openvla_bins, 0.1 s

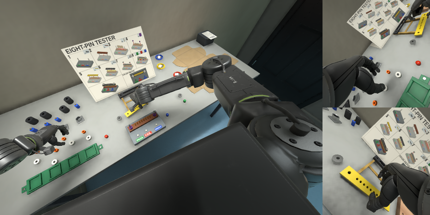R -145 -19 692, 0 51 86, -67 -64 38, 28, tips 12 11 91, 13 68 92, 5 37 62, -8 34 56, -18 33 50. L -416 130 500, 0 51 86, 21 84 -50, 30, tips 13 -18 105, 20 -61 106, 6 -60 106, -8 -33 55, -18 -33 50. Base. Camera 1433, 0 -51 -86

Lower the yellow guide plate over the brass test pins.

128 131 134 128 128 128 90 128 128 128 128 128 128 128 128 128 128 128 128 128 128 128 128 128 128 128 128 128 96 128 128 128 128 128 128 128 128 128 128 128 128 128 128 128 128 128 128
